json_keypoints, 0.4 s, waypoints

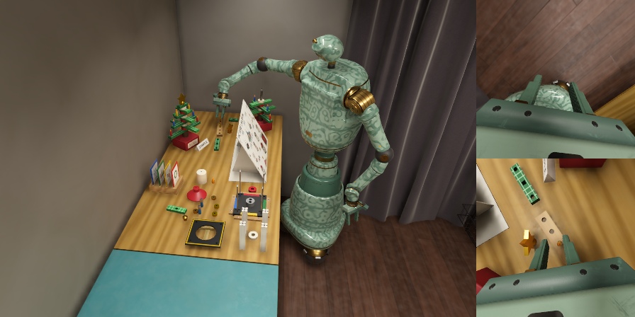R 454 -563 882, 34 30 -89, 65 -76 0, 28. L 24 339 496, -5 19 -98, 100 2 -4, 54. Base. Camera 1319 1329 1954, -39 -73 -56, -88 47 0
{"right": {"points": [413.4, -598.5, 988.7, 438.9, -544.7, 881.8, 470.1, -581.3, 881.6]}, "left": {"points": [30.0, 315.9, 613.5, 61.2, 339.8, 494.3, -12.6, 338.5, 497.6]}, "base": [0.0, 0.0, 0.000]}

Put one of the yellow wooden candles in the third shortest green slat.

{"right": {"points": [409.8, -602.8, 924.7, 435.8, -549.9, 817.4, 466.8, -586.7, 817.6]}, "left": {"points": [30.1, 316.0, 613.5, 61.3, 339.8, 494.2, -12.4, 338.5, 497.6]}, "base": [-0.1, 0.0, 0.000]}
